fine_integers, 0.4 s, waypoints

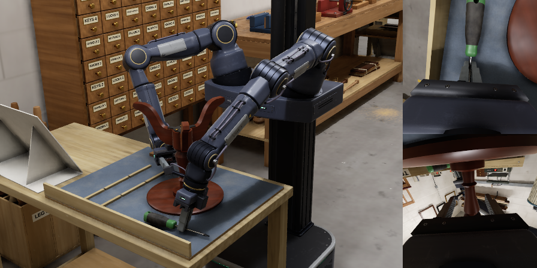R 521 -36 102, 53 85 0, -85 53 0, 71. L 714 136 29, 23 -19 -95, -96 -18 -20, 5. Base. Camera 1725 1027 848, -72 -58 -37, -62 79 -3
52091,-3629,10163,-7824,14265,7870,7086,71410,13555,2940,-23638,20031,-4708,499,0,0,0

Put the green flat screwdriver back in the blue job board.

52091,-3632,10167,-7821,14262,7872,7086,71485,13620,2208,-23640,20022,-4737,0,16,13,3
